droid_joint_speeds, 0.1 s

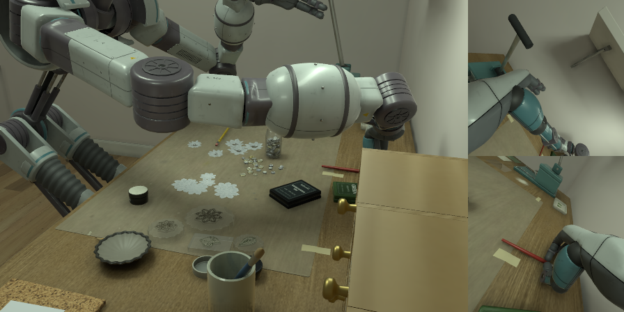R joints 112 28 -77 56 110 -70 -66, 926 -124 -3, 1 1 -100, 8 100 1, 0, tips 24 46 132, 28 69 134, 9 54 86. L joints 71 49 -8 141 41 -82 130, 683 209 365, 62 -76 -20, -71 -65 26, 119, tips 21 13 152, 30 -130 154, 6 -130 154. Torso joints 283. Camera 885 -1115 451, -27 88 -39, 96 30 0

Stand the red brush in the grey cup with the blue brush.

[0.03, 0.02, 0.01, 0.06, -0.01, -0.02, 0.05, 1.00, 0.000, 0.000, 0.000, 0.000, 0.000, 0.000, 0.000, -0.002, -0.013, 0.00, 0.00, 0.01, 0.01, 0.00, 0.00, 0.00, 0.00, 0.000, 0.000, 0.000, 0.000, 0.000, 0.000, 0.000, 0.000, 0.000, 0.000]
